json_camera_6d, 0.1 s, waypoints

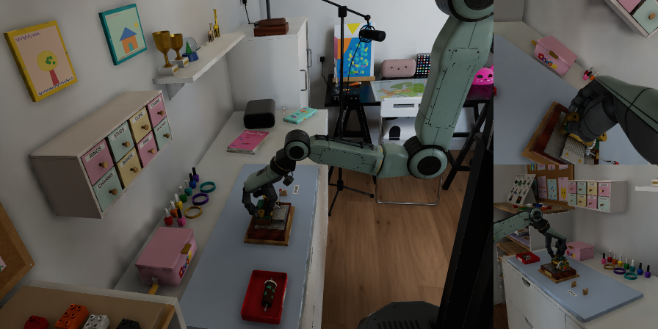R 46 148 1141, 12 86 50, -96 -4 29, 16, tips 17 37 147, 31 71 149, 8 73 149, -13 51 67. Camera 1658, -12 -86 -49
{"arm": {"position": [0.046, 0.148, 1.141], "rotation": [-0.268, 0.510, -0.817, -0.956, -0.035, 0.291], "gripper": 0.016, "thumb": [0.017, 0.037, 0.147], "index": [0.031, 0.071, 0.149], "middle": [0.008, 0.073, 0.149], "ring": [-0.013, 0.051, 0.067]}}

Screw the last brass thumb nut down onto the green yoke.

{"arm": {"position": [0.046, 0.149, 1.140], "rotation": [-0.270, 0.510, -0.816, -0.955, -0.036, 0.294], "gripper": 0.002, "thumb": [0.017, 0.036, 0.147], "index": [0.031, 0.072, 0.149], "middle": [0.008, 0.073, 0.150], "ring": [-0.013, 0.051, 0.068]}}
